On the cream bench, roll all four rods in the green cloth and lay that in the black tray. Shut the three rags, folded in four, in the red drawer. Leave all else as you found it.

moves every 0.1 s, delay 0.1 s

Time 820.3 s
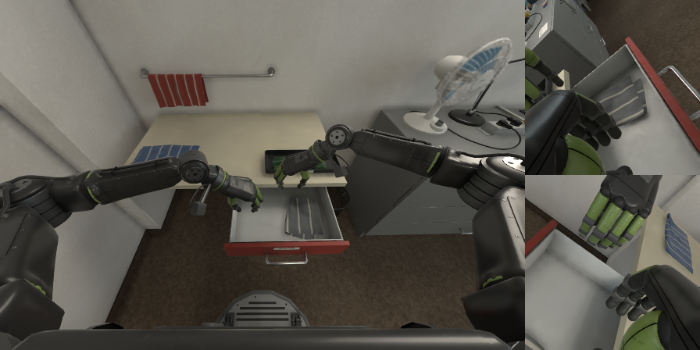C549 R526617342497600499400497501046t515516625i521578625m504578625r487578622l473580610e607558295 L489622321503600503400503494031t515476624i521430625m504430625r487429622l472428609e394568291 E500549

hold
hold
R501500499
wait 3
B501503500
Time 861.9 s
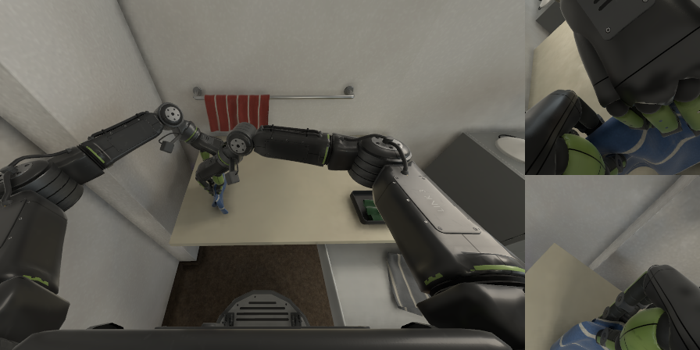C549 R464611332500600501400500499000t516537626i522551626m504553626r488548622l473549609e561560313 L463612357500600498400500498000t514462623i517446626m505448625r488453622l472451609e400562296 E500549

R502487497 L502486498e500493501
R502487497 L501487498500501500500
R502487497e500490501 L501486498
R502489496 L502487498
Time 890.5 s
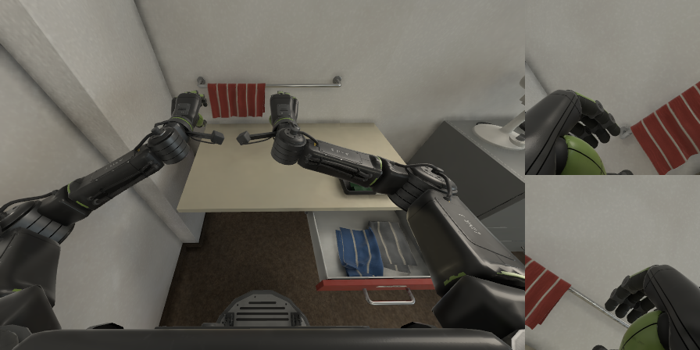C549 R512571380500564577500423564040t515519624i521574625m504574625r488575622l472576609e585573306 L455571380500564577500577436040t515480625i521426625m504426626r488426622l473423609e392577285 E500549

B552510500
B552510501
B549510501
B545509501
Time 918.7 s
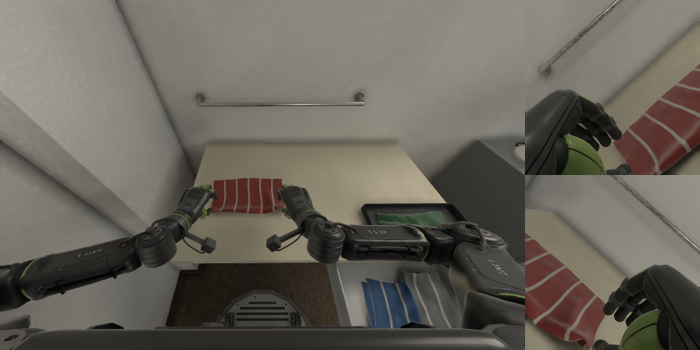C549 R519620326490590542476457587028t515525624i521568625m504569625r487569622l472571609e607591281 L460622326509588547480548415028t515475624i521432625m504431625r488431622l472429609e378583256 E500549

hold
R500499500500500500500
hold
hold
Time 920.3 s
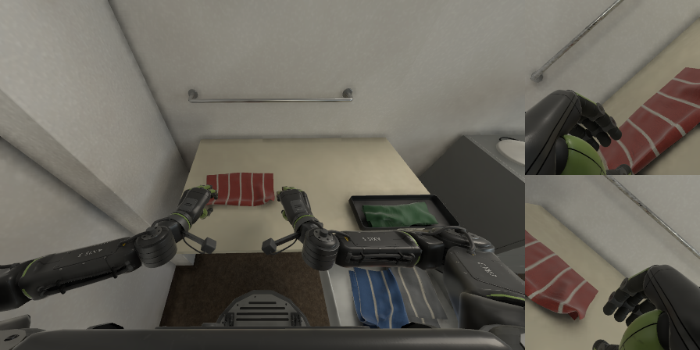C549 R519622325491589546481453587028t515525624i521568625m504569625r487569622l472571609e605594280 L461622326510588547479548415028t515475624i521432625m504431625r488431622l472429609e379583256 E500549

hold
hold
Rt500498500i500502500m500501500r500502500l500502500 L500499500t500502500i500498500m500498500r500498500l500498500
R501498500499498500500t500486500i500514500m500513500r500512500l500514500 L502497503499502500500t500512500i500488500m500489500r500489500l500488500
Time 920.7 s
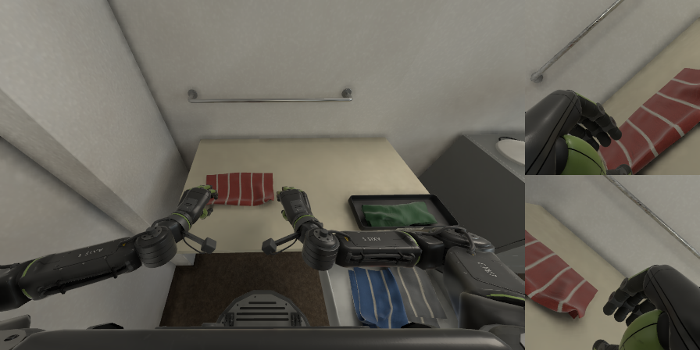C549 R518622325491589546481453587028t515525624i521568625m504569625r487569622l472571609e605594280 L461622326510588547479548415028t515475624i521432625m504431625r488431622l472429609e379583256 E500549

R502496501498496500500t500486500i500515500m500514500l501512500 L504495508498504501500m500489500
R503494503497493499500r500512500 L505492515497505501500r500491500l501492500
R503493505496490499500i500504500l500504500 L507491520495507501500
R502492506495488499500r500503500 L509489524494510501500
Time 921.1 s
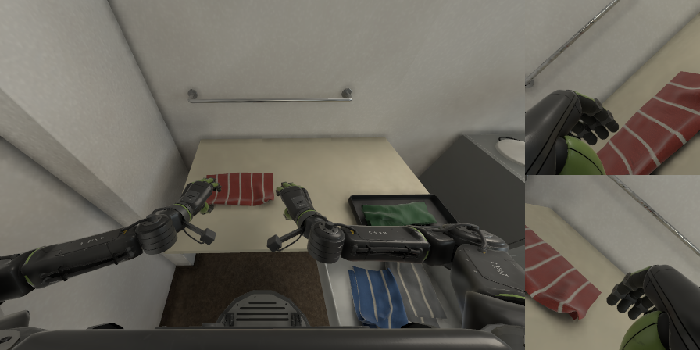C549 R519620326488590542474457586056t515512624i521583625m504582625r487582622l473583609e607591280 L462620331512590543473544414051t515486624i521420625m504420625r488420622l473417609e379582259 E500549

R502491506495486498500 L509487526494512502500
R502492506495486497500 L509489526494513502500
R501493506495486497500 L509492524494514502500
R500494506495486498500 L508495522495515502500
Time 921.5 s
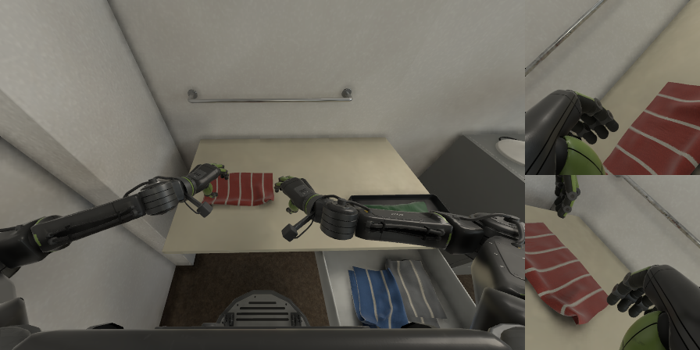C549 R519617329484594531455465582057t515511624i521583625m504583625r487583622l472585609e614581280 L467616342516594531456535417052t515486624i521420625m504420625r488419622l473418609e380577268 E500549

R500496506495486498500 L508498519496515503500
R499497506495486497500 L507499517496515503500
R498497506495486497500e500477510 L506499516496514503500e509481522
R496497506495486496500 L505499516496514504500
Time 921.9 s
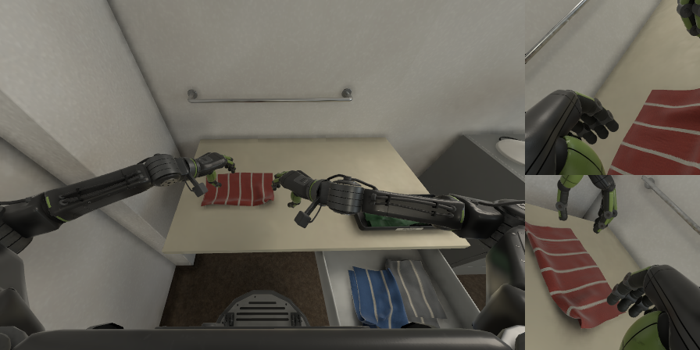C549 R519616331483596520437473573057t515511624i521583625m504583625r487583622l472585609e616572282 L470616350518596521437527427052t515486624i521420625m504420625r488419622l473418609e383570277 E500549

R495497505496486496500 L506500514496515504500
R494498504496486496500 L506500513497515504500
R494498505497486495500 L505501512497515504500
R493498505497486495500 L505501511497515504500
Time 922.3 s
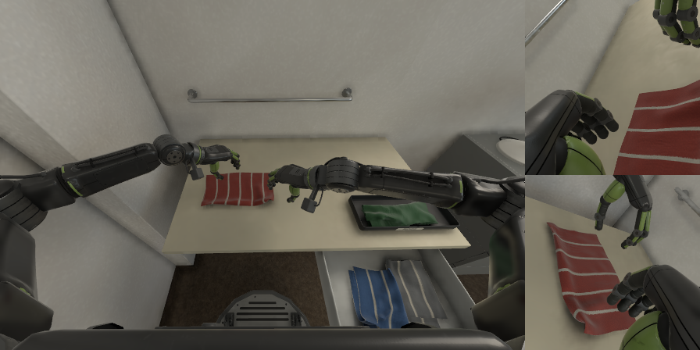C549 R517615333486598511422482559057t515511624i521583625m504583625r487583622l472585609e614562288 L472616357515598512421519442052t515486624i521420625m504420625r488419622l473418609e389564286 E500549

R493499505497486495500 L506501511498515504500
R492499505498486496500 L506501510498515505500
R492499504498486496500 L506502509498515505500
R491500503499485496500 L506503509498515504500
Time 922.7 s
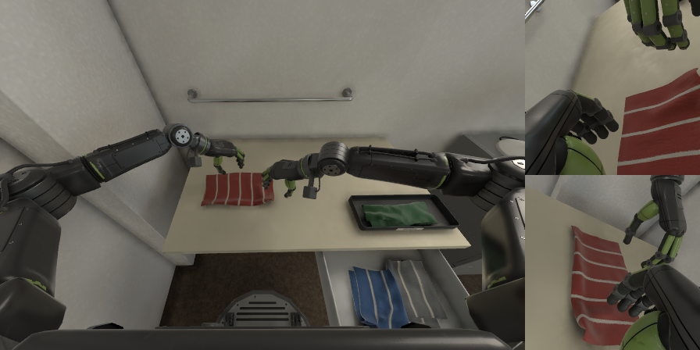C549 R514615336491599504410490542057t515511624i521583625m504583625r487583622l472585609e609556294 L474617361511599505409512461052t515486624i521420625m504420625r488419622l473418609e397565293 E500549

R489501504499485496500 L506506508498515504500
R487502504499486496500e481500514 L505508507499515504500
R486502503499486497500e479501514 L505510507499515505500
R487502502500487497500 L505510505499513504500
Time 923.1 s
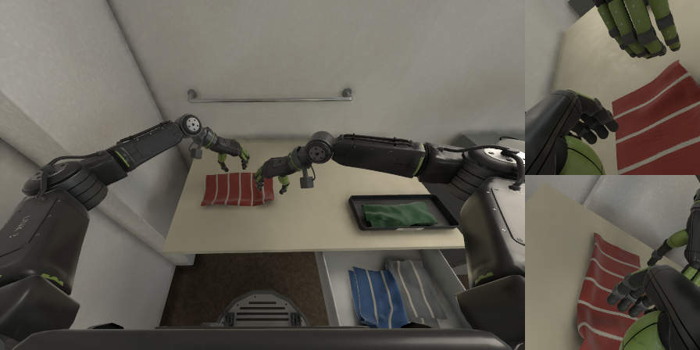C549 R509616338496600501402496521057t515511624i521583625m504583625r487583622l472585609e601556300 L476621365505600500402505483052t515486624i521420625m504420625r488419622l473418609e407567300 E500549

R489503502500488497500 L505509504499511503500
R491502501500491498500 L503507502500508503500
R494500500500494499500 L502504501500506502500
R497499499 L501501500500503501500
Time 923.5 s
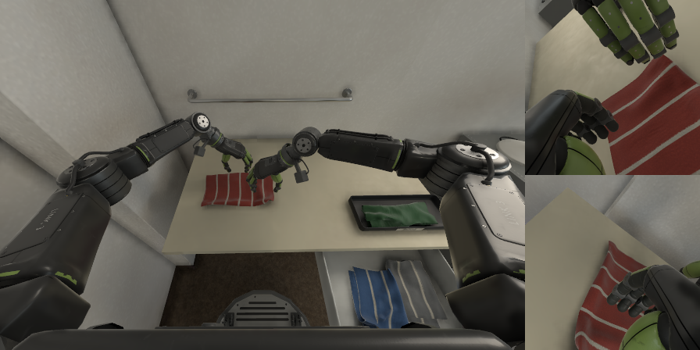C549 R504618339500600500400500505057t515511624i521583625m504583625r487583622l472585609e594557304 L478625367501600498400501498052t515486624i521420625m504420625r488419622l473418609e417568305 E500549

R499499499
hold
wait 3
L499499499
hold
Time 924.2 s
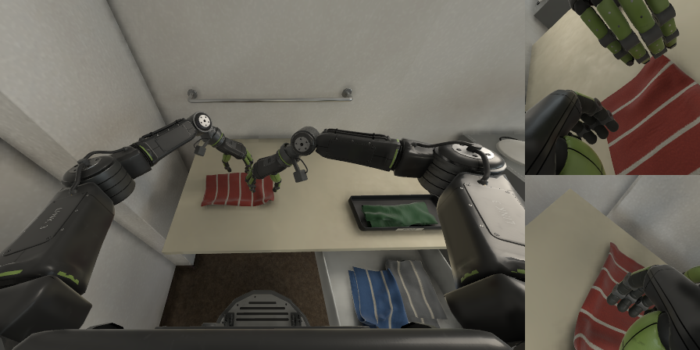C549 R504618339500600500400500504057t515511624i521583625m504583625r487583622l472585609e593558305 L478625367500600498400500500052t515486624i521420625m504420625r488419622l473418609e419568306 E500549

L499499499
hold
hold
L500500498
L500503498
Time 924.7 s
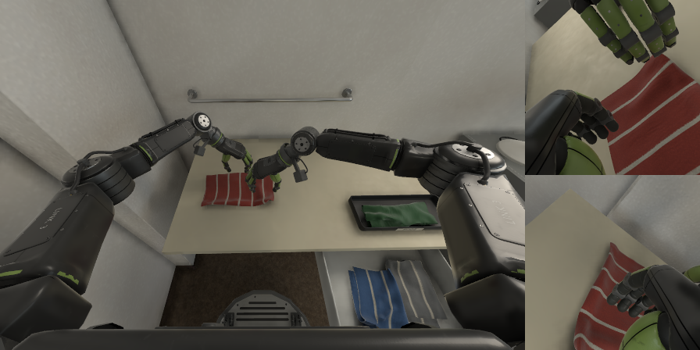C549 R504618339500600500400500504057t515511624i521583625m504583625r487583622l472585609e593558305 L478626367500600498400500500052t515486624i521420625m504420625r488419622l473418609e418568306 E500549

L500506497
L500507497
L499509497500501501500
L499511496
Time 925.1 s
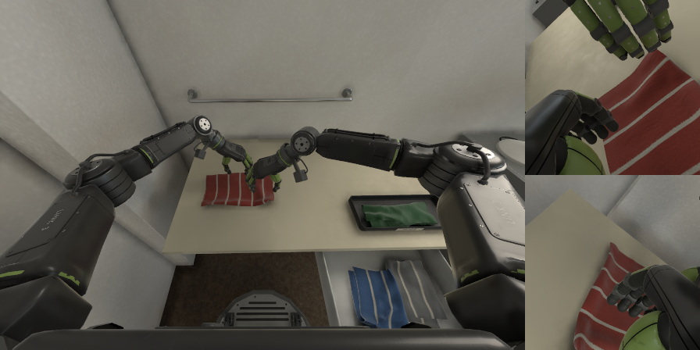C549 R504618339500600500400500504057t515511624i521583625m504583625r487583622l472585609e593558305 L478629367500600498400500500052t515486624i521420625m504420625r488419622l473418609e418569305 E500549

L500511496
L500511497
L500511498
L500511498e504503501
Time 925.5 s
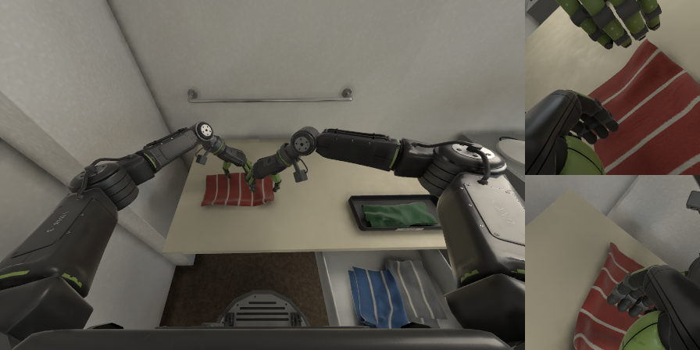C549 R504618339500600500400500504057t515511624i521583625m504583625r487583622l472585609e593558305 L477634366499600498400499500052t515486624i521420625m504420625r488419622l473418609e419572305 E500549

L501510499
L500508499
L500506499
L500504499
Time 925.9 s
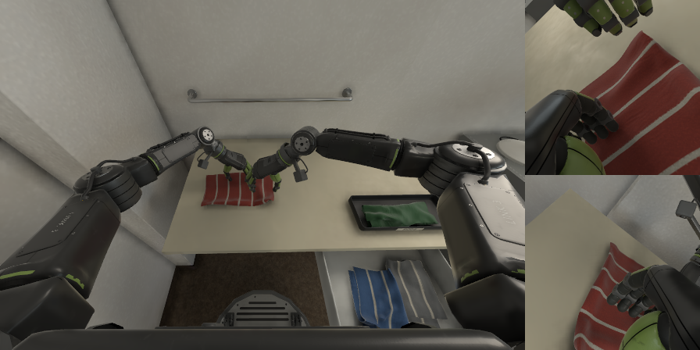C549 R504618339500600500400500504057t515511624i521583625m504583625r487583622l472585609e593558305 L477639365499600498400499501052t515486624i521420625m504420625r488419622l473418609e420573305 E500549

hold
hold
L501501499t500494500i500505500m500504500r500505500l500504500
L502501499
L503501498i500505500m500504500r500505500
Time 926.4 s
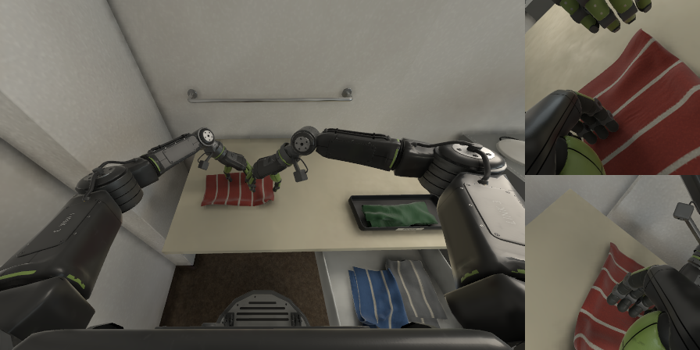C549 R504618339500600500400500504057t515511624i521583625m504583625r487583622l472585609e593558305 L478639366500600498400500500050t515486624i521421625m504421625r488420622l473418609e421574305 E500549

L503501498t500496500i500505500m500504500r500506500l500504500
L503501499t500496500i500505500m500504500r500506500
L503501499i500505500m500504501r500506500l500504500
L503501498t500496500i500505500m500504501r500506500l500504500
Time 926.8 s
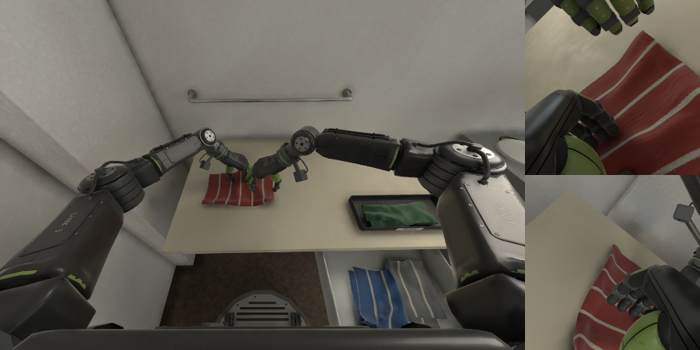C549 R504618339500600500400500504057t515511624i521583625m504583625r487583622l472585609e593558305 L479639366500600498400500500040t515481624i521427625m504427625r488428622l473424609e422574305 E500549

L503501498t500496500i500505500m500504500r500506500l500504500
L503502498t500496500i500505500m500505500r500506500l500504500
L503502498t500496500i500505500m500504500r500506500l500504500
L503502498501500500500t500495500i500505500m500504500r500506500l500505500
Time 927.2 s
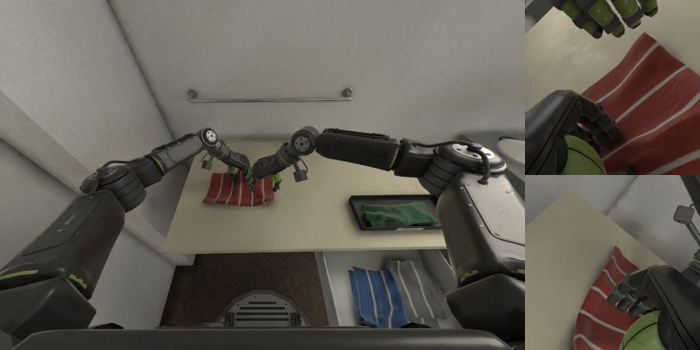C549 R504618339500600500400500504057t515511624i521583625m504583625r487583622l472585609e593558305 L480639366500600498400500500032t515478624i521432625m504432625r488435622l473428609e422574305 E500549

L503502498t500495500i500505500m500504500r500506499l500505500
L502502498t500494500i500505500m500504501r500506499l500505500
L503502498t500494500i500505500m500504501r500506500l500505500
L503502499t500493500i500506500m500505500l500505500
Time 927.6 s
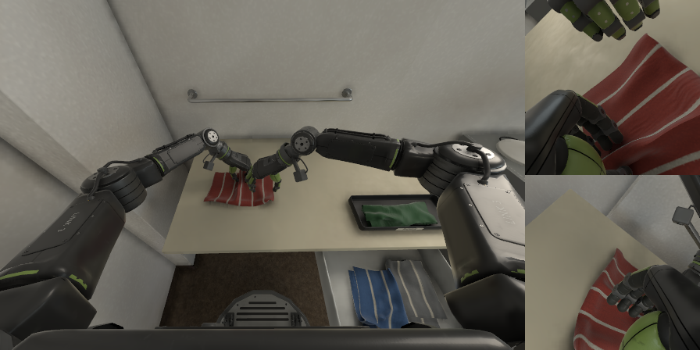C549 R504618339500600500400500504057t515511624i521583625m504583625r487583622l472585609e593558305 L482639366500600499400500500024t515475625i521437626m504437625r488442621l473434609e423574306 E500549

L503502499t500493500i500506500m500505500r500505500l500505500
L503503498t500492500i500506500m500505500r500506500l500505500
L503503498500499500500t500496499i500507500m500505500r500506500l500506500
Li500507500m500505500r500505500l500506500
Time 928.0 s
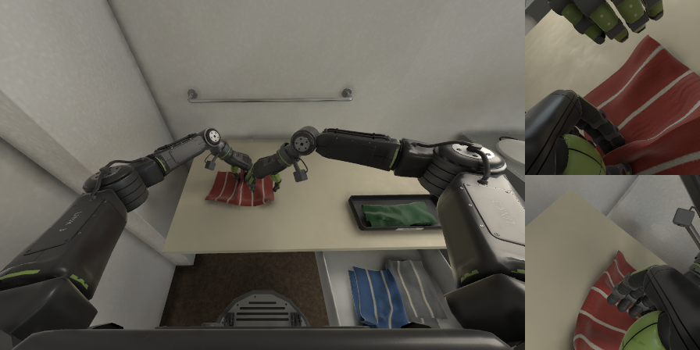C549 R504618339500600500400500504057t515511624i521583625m504583625r487583622l472585609e593558305 L483639366500600499400500500014t515472626i521443626m504443625r487448622l473440609e423574306 E500549

Li500507499m500505500l500506500
Li500507498m500505500l500506500
Lm500505500l500505500
Lt501495500i500501500m500503500
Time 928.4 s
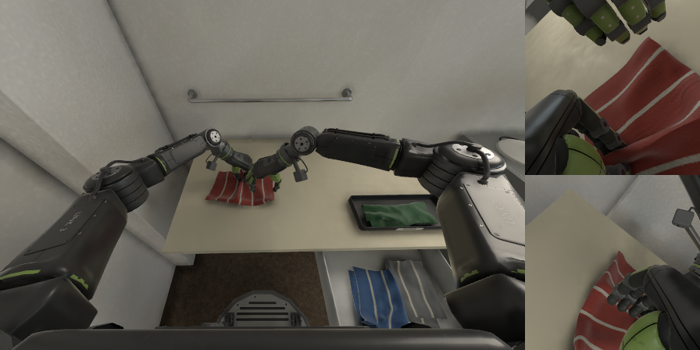C549 R504618339500600500400500504057t515511624i521583625m504583625r487583622l472585609e593558305 L483639366500600499400500499007t514472625i521451625m504449625r487453622l472447610e423574306 E500549

Lt502483496i499506498m500503498
Lt503471491i498512495m500505497
Lt505463485i498517492m501508496
Lm501508496
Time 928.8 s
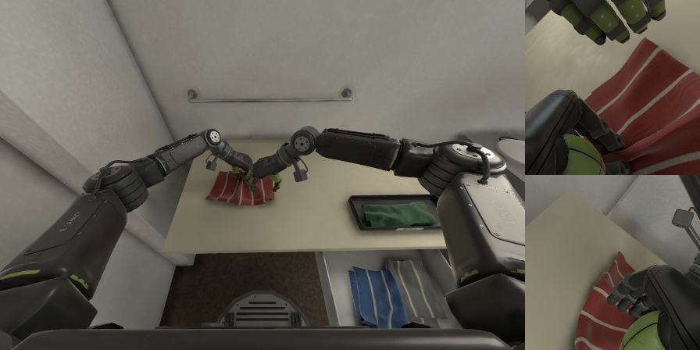C549 R504618339500600500400500504057t515511624i521583625m504583625r487583622l472585609e593558305 L483639366500600499400500499002t514469625i521453624m504451625r487453622l472451610e423574306 E500549

hold
Li498516492
hold
R498499499 L500501498
R496499499 L500499498t504465485m499509496
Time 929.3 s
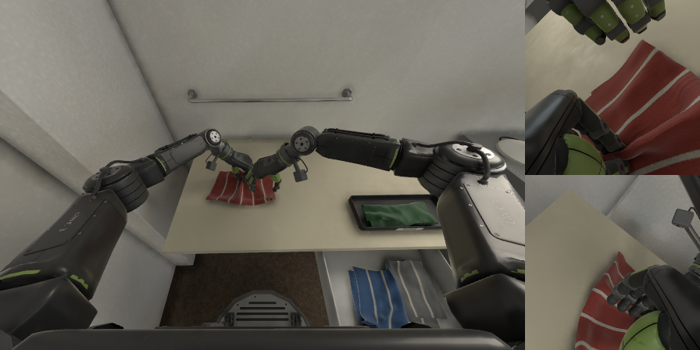C549 R504618339500600500400500504057t515511624i521583625m504583625r487583622l472585609e593558305 L483639366500600499400500499000t515468625i521453624m505451625r487453622l472451610e423574306 E500549

R493498500 L500496498
R491497500501499500500 L500493498
R488497499 L499491498
R487497498 L499489498499501500500t504465485
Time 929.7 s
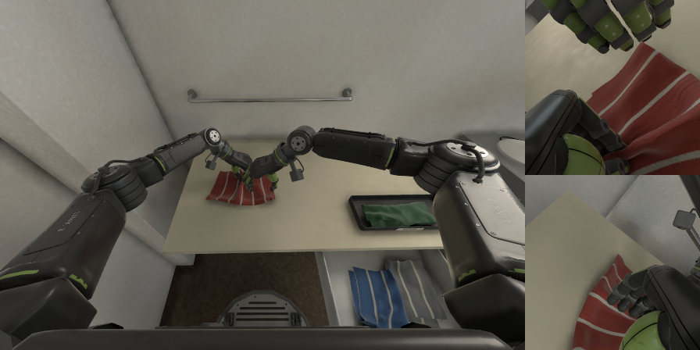C549 R501617339500600500400500503057t515511624i521583625m504583625r487583622l472585609e590558306 L483638365500600499400500499000t514468625i522453625m502452625r487453622l472451610e423574305 E500549

R486497499500499500500 L499489499
R486497500 L500489499
R487498499501499500500 L499489499
R487497499e488495505 L499488499
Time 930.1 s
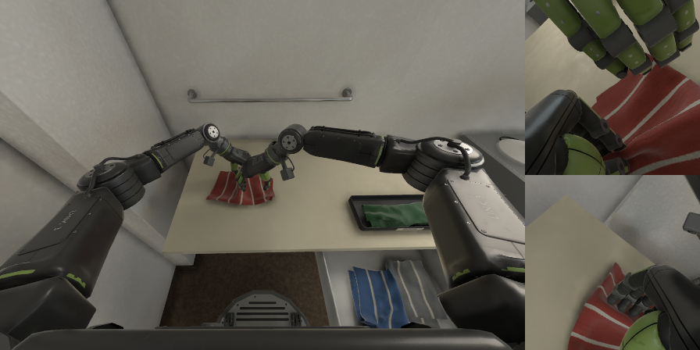C549 R495617339500600500400500502057t515511624i521583625m504583625r487583622l472585609e585558308 L483634365500600498400500500000t514468625i522453625m502452625r487453622l472451610e422572306 E500549

R487497499501499500500 L499489499
R487497499 L499489499
R488498499 L499490499
R490498499 L499491499
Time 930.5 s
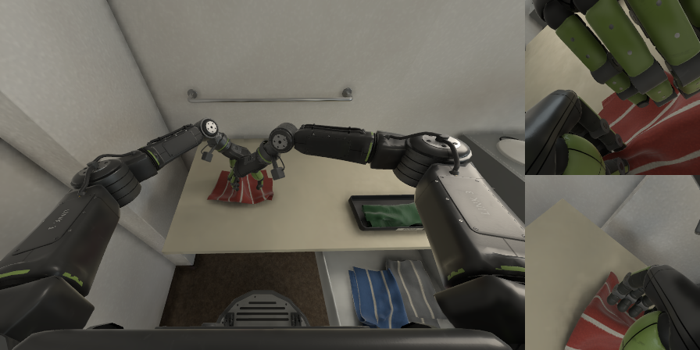C549 R489616339500600501400500500057t515511624i521583625m504583625r487583622l472585609e581556310 L482629365500600498400500500000t514468625i522453625m502452625r487453622l472451610e421570306 E500549

R493498499 L500493499e501494502
R495498499501499500500 L500495499
hold
R500499499500500500500
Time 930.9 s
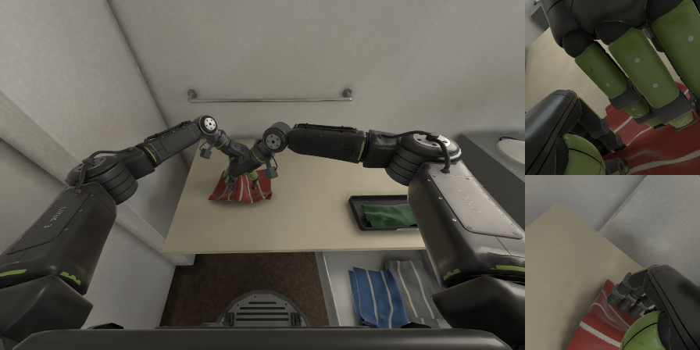C549 R485615339500600502400500500057t515511624i521583625m504583625r487583622l472585609e577556311 L482627366500600498400500500000t514468625i522453625m502452625r487453622l472451610e420568306 E500549

hold
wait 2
L501498498
R501499498 L502498498
hold
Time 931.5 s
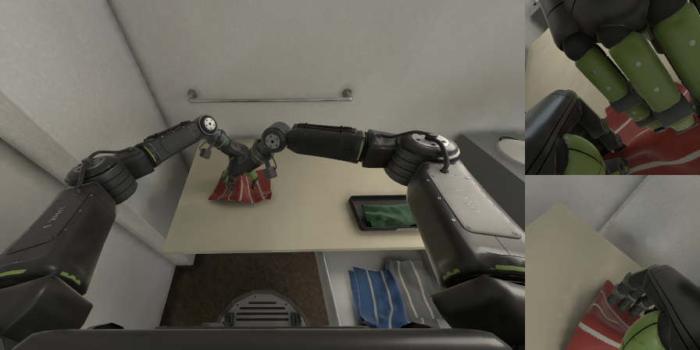C549 R485615339500600502400500500057t515511624i521583625m504583625r487583622l472585609e577556311 L482627365500600498400500500000t514467625i522453625m502452625r487453622l472451610e420568306 E500549

hold
R500499499
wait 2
R500501499
R499503500
R498505501 L500497499
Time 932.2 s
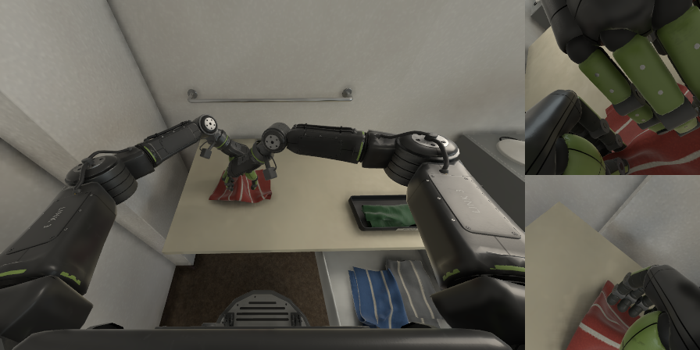C549 R485616339500600502400500500057t515511624i521583625m504583625r487583622l472585609e577556311 L482627365500600498400500500000t514468625i522453625m502452625r487453622l472451610e420568306 E500549

R497507501
R496509502 L500497499500500499500
R496511502 L499496499
R496511502
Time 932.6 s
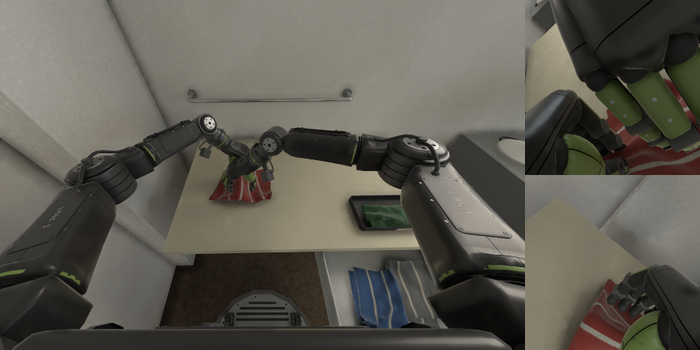C549 R483620340500600502400500500057t515511624i521583625m504583625r487583622l472585609e575559311 L482626365501600498400501500000t514467625i522453625m502452625r487453622l472451610e420568306 E500549

R497512502 L500496499
R498512502 L500496499
R499512501 L499496499
R499512500 L499497499
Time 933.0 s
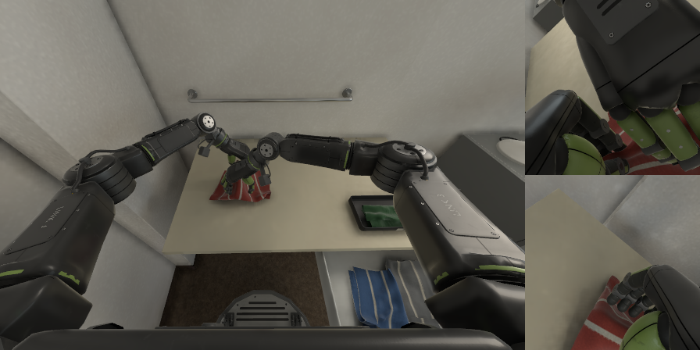C549 R482626342500600502400500500057t515511624i521583625m504583625r487583622l472585609e573562311 L482625366501600498400501500000t514467625i522453625m502452625r487453622l472451610e419567306 E500549

R500512501 L499497499
R500511500 L499497499
R500509500
R500506500 L499498498
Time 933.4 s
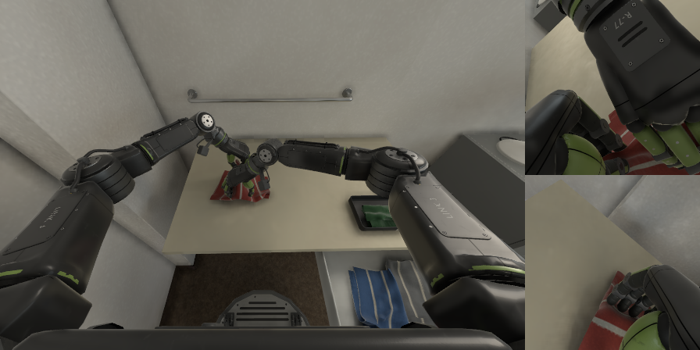C549 R482631342500600502400500500057t515511624i521583625m504583625r487583622l472585609e571566311 L481624366501600498400501500000t514467625i522453625m502452625r487453622l472451610e419567306 E500549

R500504499
hold
hold
hold
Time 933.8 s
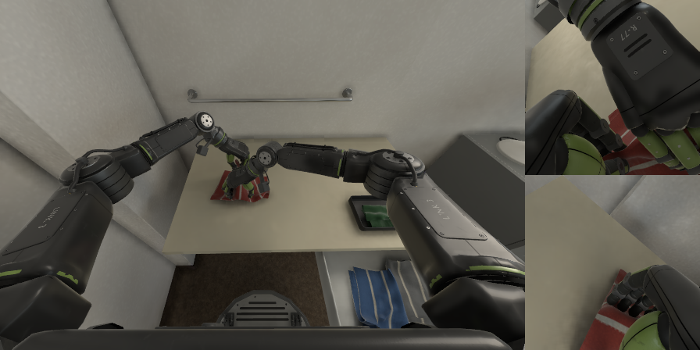C549 R481633342500600502400500500057t515511624i521583625m504583625r487583622l472585609e571568310 L481624366501600498400501500000t514467625i522453625m502452625r487453622l472451610e418567306 E500549

R501500499 L501500499
R501501499e498498501
R501503499 L501502499
R500503500 L500503499
R500505499 L500504499
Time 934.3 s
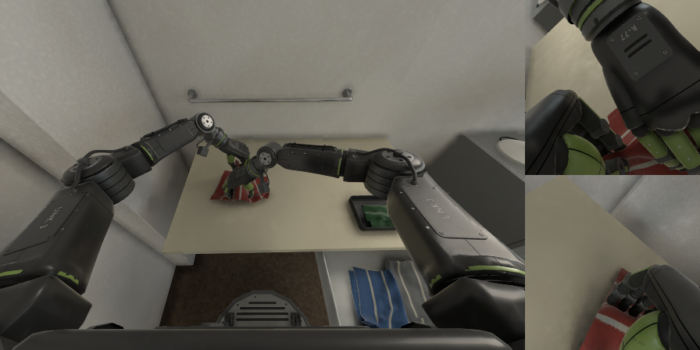C549 R482634342500600502400500500057t515511624i521583625m504583625r487583622l472585609e570567311 L481625366501600498400501500000t514467625i522453625m502452625r487453622l472451610e419567306 E500549

R501506499 L501504499
R501506499 L501504499500499501500
R501506499 L501504499
R500505499 L501504499
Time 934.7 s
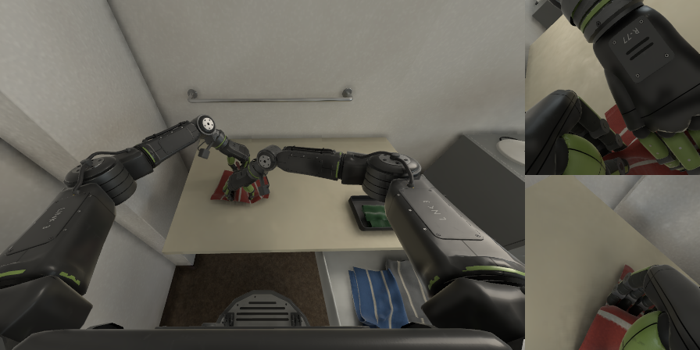C549 R482637343500600502400500500057t515511624i521583625m504583625r487583622l472585609e570569310 L481627366500600498400500500000t514467625i522453625m502452625r487453622l472451610e419568306 E500549

R500505499 L500504498
R501503499 L500502498
R501502499 L501501499
L501500499
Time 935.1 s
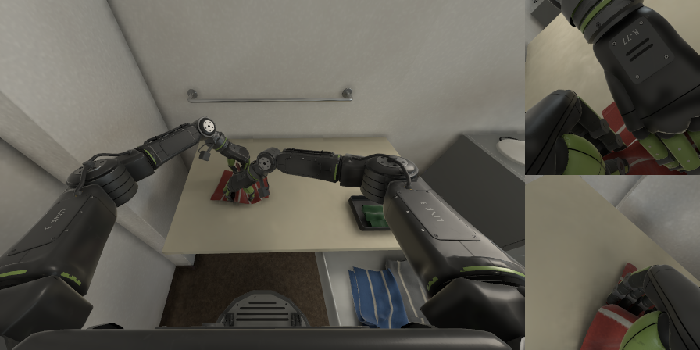C549 R481639343500600502400500500057t515511624i521583625m504583625r487583622l472585609e569570310 L481629366500600498400500499000t514467625i522453625m502452625r487453622l472451610e420570306 E500549

hold
hold
R500501499t500506500i500495500m500495500r500495500l500496500 L499499499
R498501498 L498499499
R497501498i500495500r500495500l500496500 L498500499
